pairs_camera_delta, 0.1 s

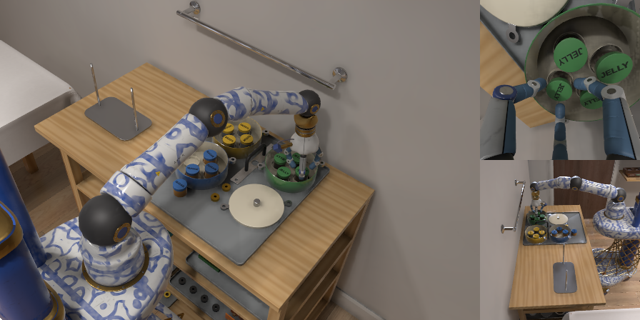R 198 27 1481, 3 75 67, 15 -66 73, 50, tips 0 -33 146, 29 17 146, -28 17 146. Base. Camera 1121, 5 -70 -71

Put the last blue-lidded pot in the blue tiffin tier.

position x=-6 y=-14 z=-17 rotation rx=+0.4 ry=+0.2 rz=+0.5 grip=+1 thumb thumb_x=+0 thumb_y=+0 thumb_z=+0 index index_x=+0 index_y=+0 index_z=+1 middle middle_x=-1 middle_y=+0 middle_z=+1 | base forward=+0 left=+0 turn_left=+0.0
